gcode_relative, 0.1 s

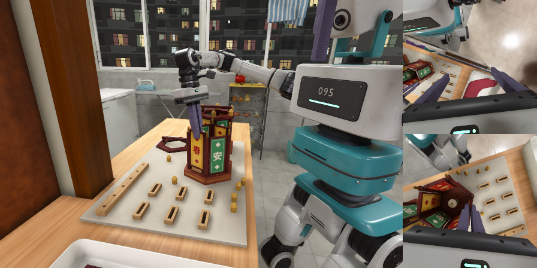R 451 -213 193, -12 17 -98, 83 55 0, 7. L 330 201 455, 0 0 -100, 0 100 0, 128. Base. Camera 645 440 442, -28 -90 -34, -95 30 1

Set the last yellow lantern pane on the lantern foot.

T1 G91 G1 X0.0 Y-0.3 Z-2.7 A0.0 B0.0 C0.0 S0.5
